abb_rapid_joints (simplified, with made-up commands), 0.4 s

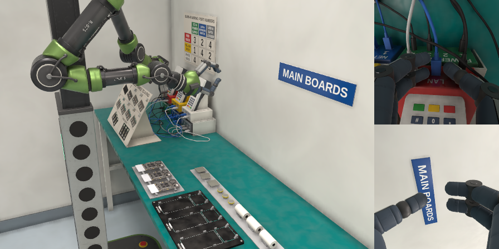R joints 1 -51 142 -2 -30 2, 388 -230 1263, 98 -4 20, -19 1 98, 21, tips 0 -20 129, 12 18 131, -12 19 131. L joints 47 24 53 -27 -47 -124, 460 651 916, 11 -5 -99, 6 100 -5, 17, tips 0 17 145, 12 -16 147, -12 -16 147. Torso joints 842. Base. Camera -187 -1300 1557, 36 85 -38, 92 -38 0
T_ROB_R: MoveAbsJ [1.3,-51.1,142.2,-1.5,-29.8,1.8], v10, fine, tool0;
T_ROB_R: g_MoveTo 20.8;
T_ROB_R: Set_thumb [0.0,-19.5,129.2];
T_ROB_R: Set_index [11.5,18.1,131.0];
T_ROB_R: Set_middle [-11.5,18.7,130.9];
T_ROB_L: MoveAbsJ [46.5,23.8,53.1,-26.6,-46.7,-124.3], v10, fine, tool0;
T_ROB_L: g_MoveTo 16.8;
T_ROB_L: Set_thumb [0.0,17.4,145.3];
T_ROB_L: Set_index [11.5,-16.5,146.6];
T_ROB_L: Set_middle [-11.5,-16.4,146.7];
Set_torso [842.2];
Set_base [0.0,0.0,0.0];

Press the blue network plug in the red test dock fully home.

T_ROB_R: MoveAbsJ [1.5,-51.1,142.2,-1.2,-29.8,1.3], v10, fine, tool0;
T_ROB_R: g_MoveTo 20.9;
T_ROB_R: Set_thumb [0.0,-20.2,129.0];
T_ROB_R: Set_middle [-11.5,19.0,130.9];
T_ROB_L: MoveAbsJ [45.9,16.6,72.7,-23.6,-58.4,-128.3], v200, fine, tool0;
T_ROB_L: g_MoveTo 17.7;
T_ROB_L: Set_thumb [0.0,18.0,145.7];
T_ROB_L: Set_index [11.5,-16.7,146.5];
T_ROB_L: Set_middle [-11.5,-17.0,146.7];
Set_base [0.1,0.0,0.0];
